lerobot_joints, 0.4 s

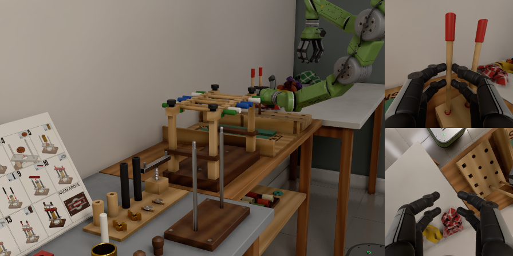R joints 21 -6 82 39 120 151 42, 504 -349 1037, 1 3 -100, 56 83 4, 33, tips 18 -25 146, 18 25 147, -18 24 146, -18 -25 147. L joints -25 27 -12 52 -17 28 92, 678 -104 913, 87 -49 0, -49 -87 0, 6, tips 18 11 146, 18 -11 146, -18 -11 147, -18 11 147. Torso joints 788. Base. Camera -85 1771 1301, 48 -84 -26, -87 -49 -2
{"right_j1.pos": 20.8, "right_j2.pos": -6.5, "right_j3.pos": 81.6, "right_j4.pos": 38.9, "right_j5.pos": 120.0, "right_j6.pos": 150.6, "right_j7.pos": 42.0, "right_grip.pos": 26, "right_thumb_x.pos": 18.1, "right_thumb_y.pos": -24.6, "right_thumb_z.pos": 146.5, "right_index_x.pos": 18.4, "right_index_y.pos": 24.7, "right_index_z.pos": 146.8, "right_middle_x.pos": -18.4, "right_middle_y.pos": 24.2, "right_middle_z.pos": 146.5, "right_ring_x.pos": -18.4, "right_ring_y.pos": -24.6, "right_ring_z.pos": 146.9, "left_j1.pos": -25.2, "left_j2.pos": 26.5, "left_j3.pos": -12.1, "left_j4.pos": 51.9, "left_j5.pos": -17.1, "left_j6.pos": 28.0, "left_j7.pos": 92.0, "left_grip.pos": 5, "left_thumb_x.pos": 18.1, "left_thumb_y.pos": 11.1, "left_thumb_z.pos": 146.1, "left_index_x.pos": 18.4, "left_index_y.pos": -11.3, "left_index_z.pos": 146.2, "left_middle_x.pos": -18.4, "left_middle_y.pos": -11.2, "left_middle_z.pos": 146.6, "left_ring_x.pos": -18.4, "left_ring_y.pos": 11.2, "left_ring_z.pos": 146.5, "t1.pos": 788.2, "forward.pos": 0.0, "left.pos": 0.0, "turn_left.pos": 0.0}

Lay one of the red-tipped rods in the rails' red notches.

{"right_j1.pos": 20.8, "right_j2.pos": -6.5, "right_j3.pos": 81.6, "right_j4.pos": 38.9, "right_j5.pos": 120.0, "right_j6.pos": 150.6, "right_j7.pos": 42.0, "right_grip.pos": 26, "right_thumb_x.pos": 18.1, "right_thumb_y.pos": -25.2, "right_thumb_z.pos": 146.5, "right_index_x.pos": 18.4, "right_index_y.pos": 24.9, "right_index_z.pos": 146.6, "right_middle_x.pos": -18.4, "right_middle_y.pos": 23.4, "right_middle_z.pos": 147.0, "right_ring_x.pos": -18.4, "right_ring_y.pos": -24.1, "right_ring_z.pos": 146.6, "left_j1.pos": -25.2, "left_j2.pos": 21.6, "left_j3.pos": -9.2, "left_j4.pos": 61.3, "left_j5.pos": -19.1, "left_j6.pos": 19.5, "left_j7.pos": 98.7, "left_grip.pos": 0, "left_thumb_x.pos": 18.1, "left_thumb_y.pos": -0.8, "left_thumb_z.pos": 140.8, "left_index_x.pos": 18.4, "left_index_y.pos": 5.8, "left_index_z.pos": 138.7, "left_middle_x.pos": -18.4, "left_middle_y.pos": 7.1, "left_middle_z.pos": 138.2, "left_ring_x.pos": -18.4, "left_ring_y.pos": -7.5, "left_ring_z.pos": 138.0, "t1.pos": 788.3, "forward.pos": -0.1, "left.pos": 0.0, "turn_left.pos": 0.0}
